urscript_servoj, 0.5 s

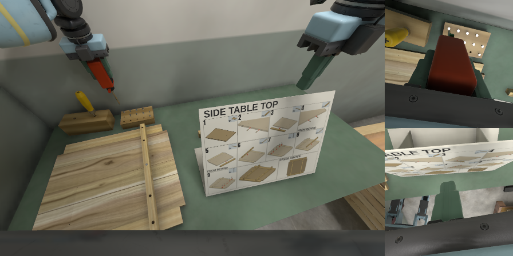R joints 143 48 -89 103 -68 106 -142, 463 -246 344, 1 0 -100, 34 -94 1, 0. L joints 136 32 -110 55 105 -87 36, 668 326 250, 11 3 -99, 26 -97 0, 42. Torso joints 405. Base. Head 0 50. Camera 192 0 515, 64 0 -77, 0 -100 0
servoj([2.5021, 0.8372, -1.5517, 1.7921, -1.1875, 1.8453, -2.4826]) # right
rq_move(255) # right
servoj([2.3790, 0.5521, -1.9164, 0.9619, 1.8292, -1.5147, 0.6308]) # left
rq_move(158) # left
set_torso([0.405])
set_base([0.000, 0.000, 0.0000])
set_head([-0.0015, 0.8736])

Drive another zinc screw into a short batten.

servoj([2.5028, 0.8410, -1.5509, 1.7961, -1.1867, 1.8453, -2.4820]) # right
rq_move(254) # right
servoj([2.3366, 0.5742, -1.9135, 0.9915, 1.8038, -1.4700, 0.6423]) # left
rq_move(181) # left
set_base([0.000, 0.000, -0.0001])
set_head([0.0003, 0.8726])
